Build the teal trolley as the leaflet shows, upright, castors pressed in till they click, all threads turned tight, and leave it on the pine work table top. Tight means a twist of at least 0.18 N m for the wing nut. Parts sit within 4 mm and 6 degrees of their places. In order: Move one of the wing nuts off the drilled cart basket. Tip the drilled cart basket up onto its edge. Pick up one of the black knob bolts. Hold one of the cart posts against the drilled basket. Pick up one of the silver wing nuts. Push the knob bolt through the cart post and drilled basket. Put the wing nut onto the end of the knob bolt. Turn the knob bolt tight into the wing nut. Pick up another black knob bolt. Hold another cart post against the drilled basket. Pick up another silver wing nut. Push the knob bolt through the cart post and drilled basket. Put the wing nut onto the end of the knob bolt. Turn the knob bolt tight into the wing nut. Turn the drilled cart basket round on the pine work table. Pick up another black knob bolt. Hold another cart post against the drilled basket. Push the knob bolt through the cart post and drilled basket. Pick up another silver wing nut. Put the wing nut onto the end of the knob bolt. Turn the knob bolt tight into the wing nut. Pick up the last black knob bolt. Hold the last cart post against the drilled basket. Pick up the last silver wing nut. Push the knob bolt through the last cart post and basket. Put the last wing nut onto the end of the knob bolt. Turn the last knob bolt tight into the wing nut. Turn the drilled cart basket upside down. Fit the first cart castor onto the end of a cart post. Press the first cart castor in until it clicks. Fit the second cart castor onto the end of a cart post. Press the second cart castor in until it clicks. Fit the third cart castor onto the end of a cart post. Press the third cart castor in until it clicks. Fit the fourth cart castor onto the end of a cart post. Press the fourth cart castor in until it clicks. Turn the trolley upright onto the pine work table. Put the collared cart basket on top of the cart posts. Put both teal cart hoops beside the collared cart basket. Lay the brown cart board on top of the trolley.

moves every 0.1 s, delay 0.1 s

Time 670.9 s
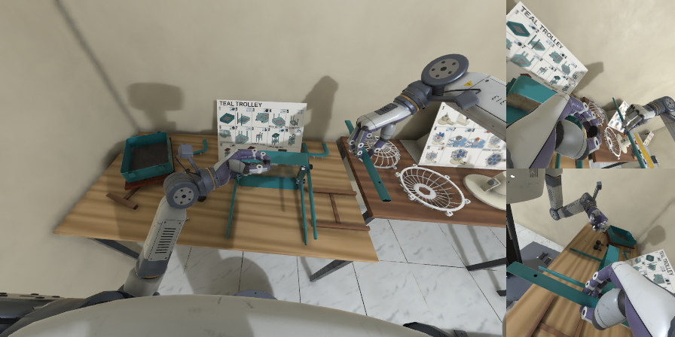C550 R579585334498597476400500508016t515529624i524560626m506561625r490543556l478542551e629548271 L507585323600503492492486401014t515469624i524440625m506439625r490457555l478458550e425633247 E505549

hold
hold
hold
hold
hold
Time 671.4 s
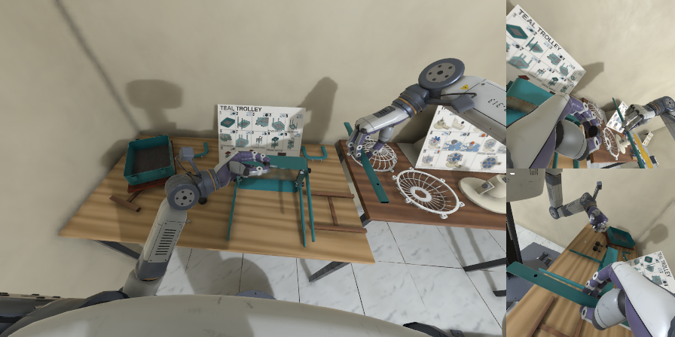C550 R579587334498597476400500508016t515529624i524560626m506561625r490543556l478542551e629549270 L507587323600503492492486401014t515469624i524440625m506439625r490457555l478458550e425635246 E505549

Lt502489497 B500502500
B500512500
B500527500
B500541500
B500551500
